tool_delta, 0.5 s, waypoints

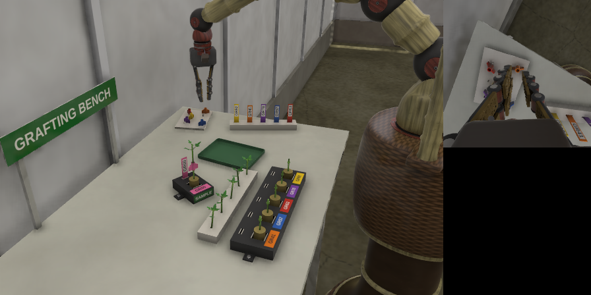R -72 586 1498, 1 100 -1, 98 0 18, 18. Base. Camera 669, -1 48 88, 100 1 0

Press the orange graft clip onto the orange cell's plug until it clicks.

R502498512501501500500 B500500500
